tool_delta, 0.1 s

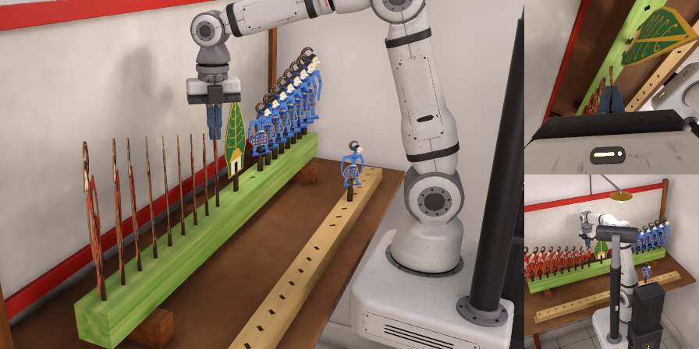R -102 362 1128, 1 100 -1, 98 0 19, 2. Base. Camera 1468, 0 38 93, 100 0 0

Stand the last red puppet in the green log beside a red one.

R500500506500500500498
